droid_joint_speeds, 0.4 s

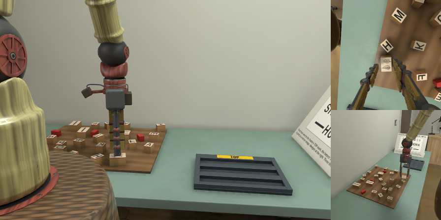R joints 22 11 36 107 0 26 67, 448 -171 66, -1 0 -100, 100 1 -1, 44. Torso joints 231. Base. Camera -392 -195 386, 96 -14 -25, -14 -99 0

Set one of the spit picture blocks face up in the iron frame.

[0.00, 0.08, 0.05, -0.04, 0.00, -0.10, 0.00, 0.67, 0.000, 0.000, 0.000, 0.000]
